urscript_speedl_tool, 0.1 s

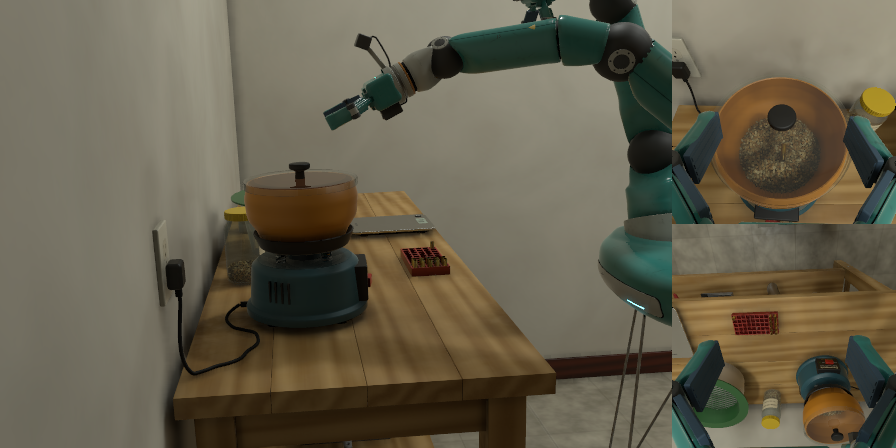R 393 12 1474, 0 100 0, 6 0 -100, 96. L -21 120 1302, -90 43 -5, -5 0 100, 96. Camera 1331, -1 23 97, 100 4 0

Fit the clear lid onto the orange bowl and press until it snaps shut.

speedl(in_tool([0.000, 0.000, 0.000, 0.00, 0.00, 0.00]), a=5) # right
rq_move(0) # right
speedl(in_tool([0.005, 0.002, -0.009, 0.00, 0.00, 0.00]), a=5) # left
rq_move(0) # left
